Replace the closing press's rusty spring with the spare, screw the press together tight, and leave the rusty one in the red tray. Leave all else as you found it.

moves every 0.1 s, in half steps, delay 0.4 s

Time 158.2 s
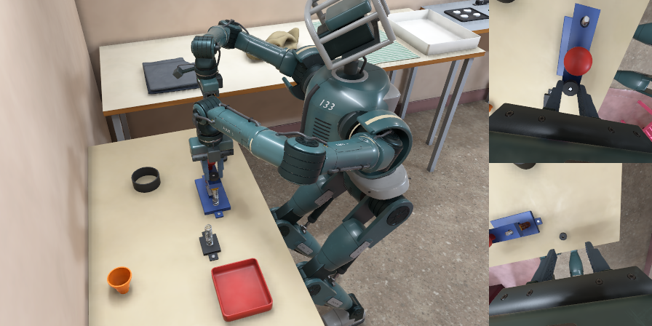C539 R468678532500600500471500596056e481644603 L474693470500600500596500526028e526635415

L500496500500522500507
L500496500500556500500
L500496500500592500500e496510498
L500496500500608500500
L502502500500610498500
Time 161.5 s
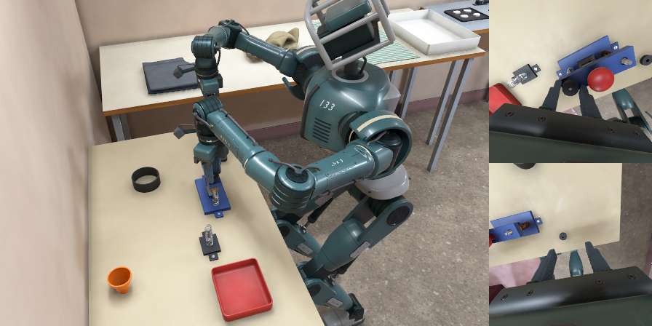C539 R468678532500600500471500596056e481644603 L474693470500600500546500589035e522653414

L500498500500390500500
L500498500500388500500
L500498500500386500500
L500498500500386502500e502488500
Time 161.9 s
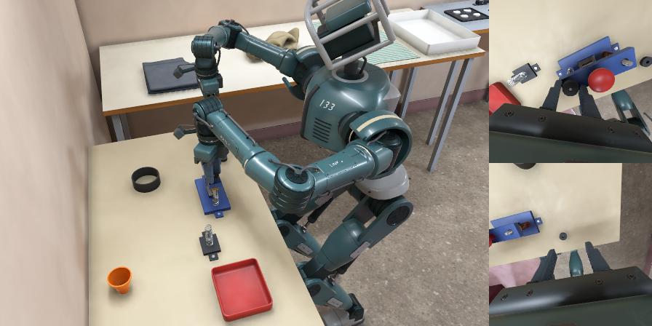C539 R468678532500600500471500596056e481644603 L474693470500600500521500598029e522652414

L500498500498386500500
L500498500500388500500
L500498500500390500500e504486500
L500498500498388500500
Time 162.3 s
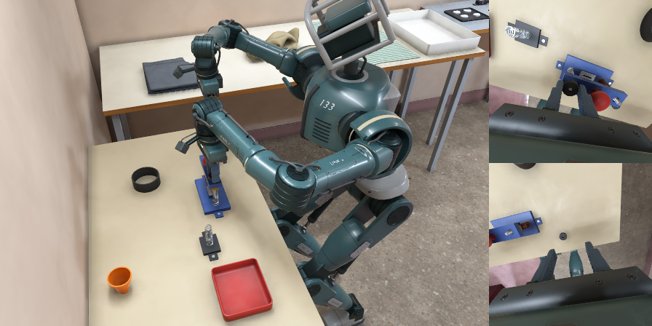C539 R468678532500600500471500596056e481644603 L474693470500600500442500581028e523650413

L500498500500386500500
L500498502500388500500
L500498500500388500500e502484502
L500496500500390500500
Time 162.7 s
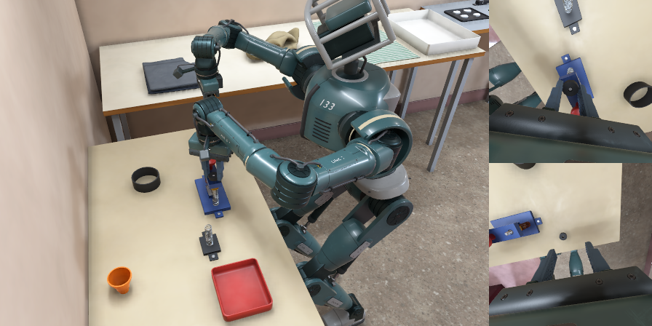C539 R468678532500600500471500596056e481644603 L474693470500600500401500512028e523648413

L500496500500388500500
L500496500498388500500e502484504
L498496500498388500500
L498496500500388500500
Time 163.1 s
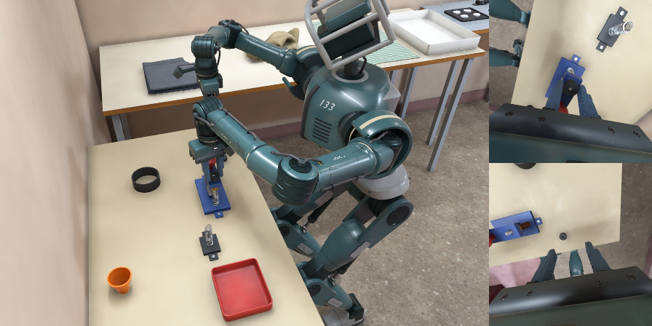C539 R468678532500600500471500596056e481644603 L474693470500600500418500442028e524646413

L498496500500388502500e506478502
L498496500498388502500
L500496500498388502500
L500496500498388500500
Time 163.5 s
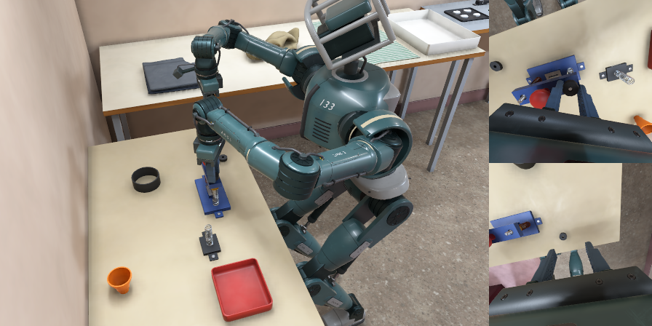C539 R468678532500600500471500596056e481644603 L474693470501600500498500400028e524643414

L500496500500388500500e504480506
L500496500500388500500
L500496500498388500500
L500496500498394500500e504478506
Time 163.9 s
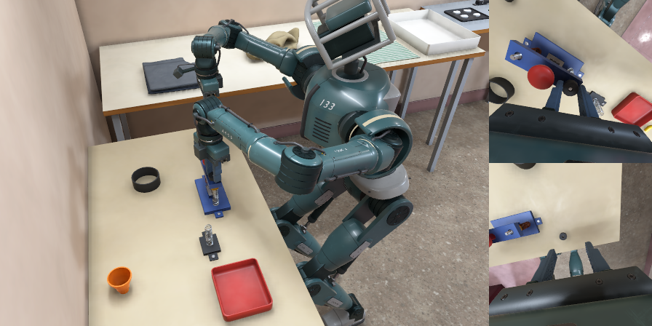C539 R468678532500600500471500596056e481644603 L474693470500600500573500431028e525639414

L500496500500434500500
L500496500500476500500
hold
hold
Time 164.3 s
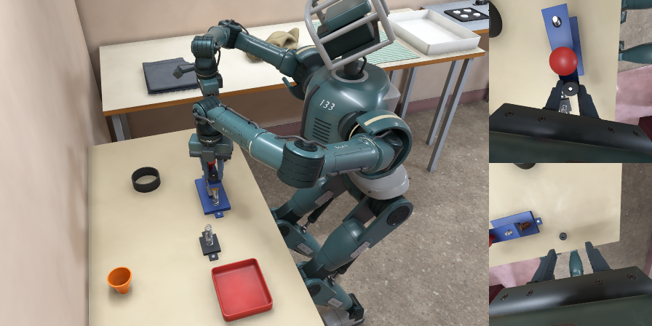C539 R468678532500600500471500596056e481644603 L474693470500600500600500497028e526636415

L500496500500508500510
L500496500500522500507
L502498498500556500500
L500502498500590500500
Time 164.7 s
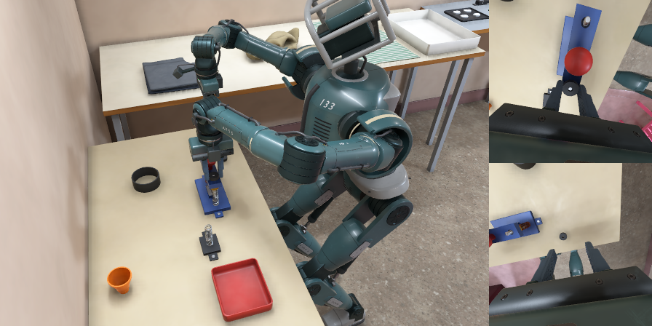C539 R468678532500600500471500596056e481644603 L474693470500600500596500527028e526635416

L500502500500608500500e496516498
L500502502500612500500
L500500500500610500500
L500500498500610498500e496516496
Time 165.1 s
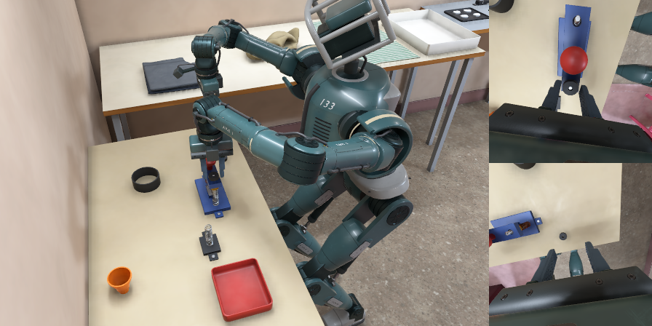C539 R468678532500600500471500596056e481643603 L474692470500600500600500507035e526636415

L500500500500608500500
L500502502500612500500
L500502500500612500500e496512500
L500500500500612500500
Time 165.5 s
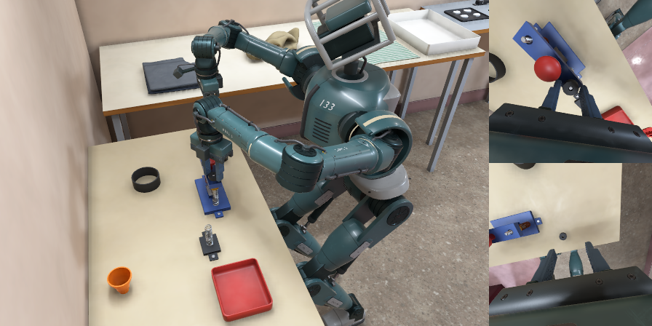C539 R468678532500600500471500596056e481644603 L474692470500600500573500432035e525640414

L500498500500612500500
L500500500500610500500e496510500
L500502500500608500500
L500502500500610500500
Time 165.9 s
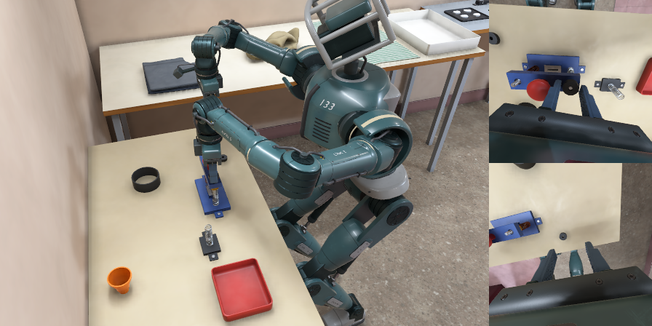C539 R468678532500600500471500596056e481644603 L474693470500600500489500401035e524643414

L500500500500610500500e498508500
L500500500500610500500
L500500500500612500500
L500502500500610500500
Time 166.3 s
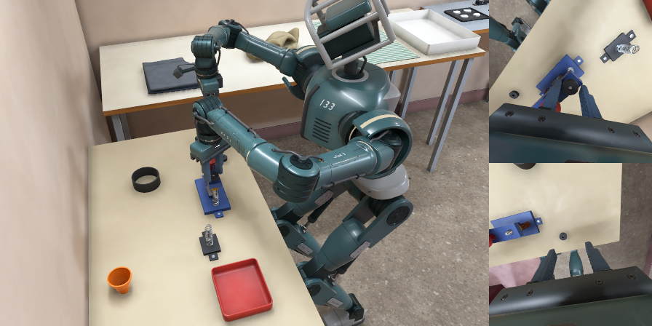C539 R468678532500600500471500596056e481644603 L474692470500600500427500432035e524645413

L500500500500610500500e498508500
L500500500500612500500
L500500500500612500500
L500502500500612500500e498508500
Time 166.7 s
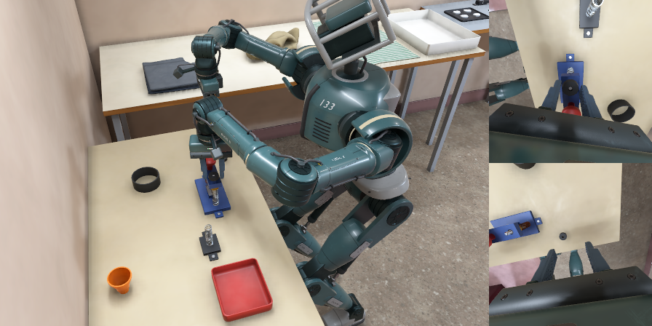C539 R468678532500600500471500596056e481644603 L474693470500600500402500518035e523649413

L500500500500612500500
L500500500500610500500
L500500500500612500500e500504500
L500500500500604500500
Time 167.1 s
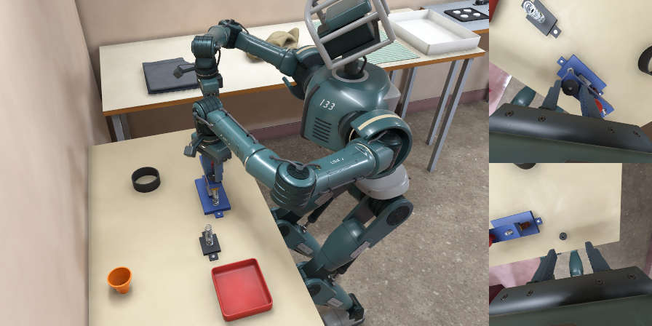C539 R468678532500600500471500596056e481644603 L474693470500600500447500585035e522651414

L500500500500572500500
L500500500500536500485
L500500500500506500500
L500500500500482500500
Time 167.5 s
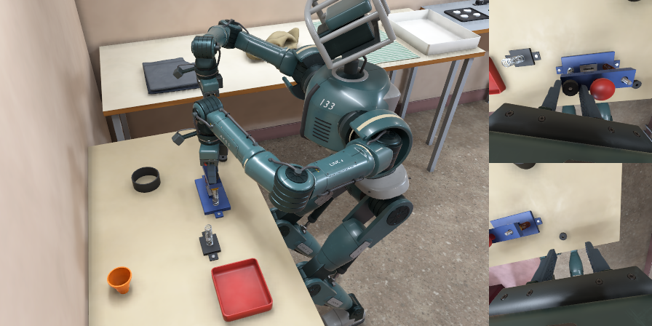C539 R468678532500600500471500596056e481644603 L474693470500600500516500599035e522652414

L500500500500444500500
L500500500500408500500e502488500
L500500500500390500500
L500500500500386500490
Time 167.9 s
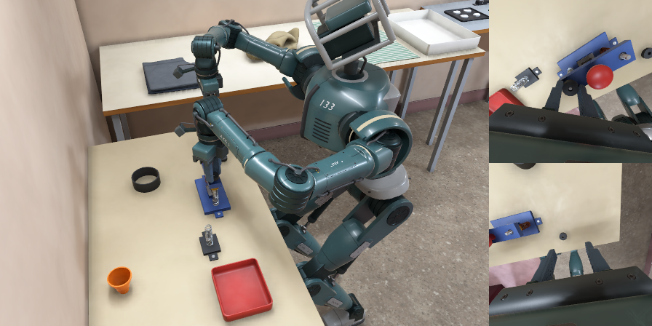C539 R468678532500600500471500596056e481644603 L474693470500600500547500588029e522653414

L500500500500388500500
L500500500500388502500e504488498
L500500500500388502500
L500500500500390500500
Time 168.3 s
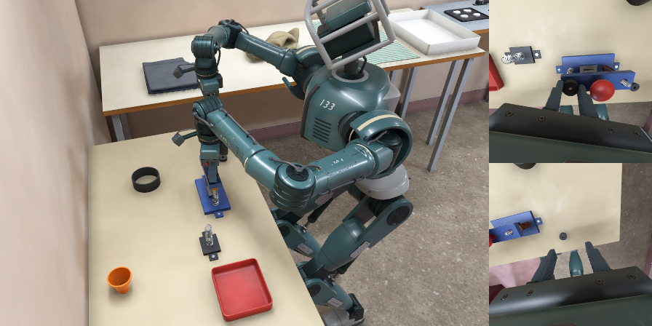C539 R468678532500600500471500596056e481644603 L474693470500600500490500600028e522651414

L500498500500390500500e502486502
L500498500500388500500
L500498500500386500500
L500498500500388500500
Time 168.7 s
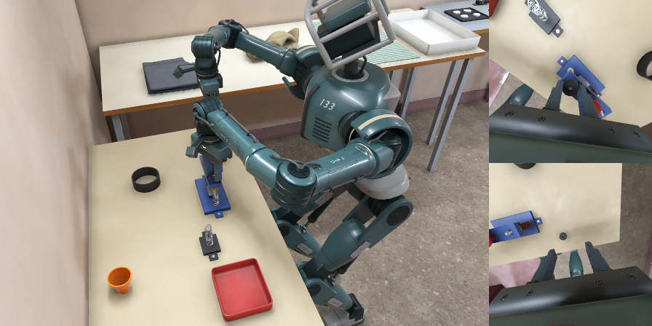C539 R468678532500600500471500596056e481644603 L474693470500600500419500559028e523649413

L500498500500388500500e502484502
L500498500500386500500
L500498500500388500500
L500498500498388500500e502484504
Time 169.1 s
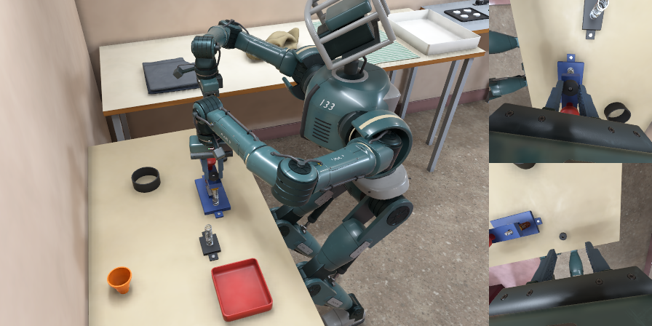C539 R468678532500600500471500596056e481644603 L474693470500600500404500471028e523647413

L500498500498386500500
L498498500500388500500
L498498500500388502500e504484502
L498496500498388502500
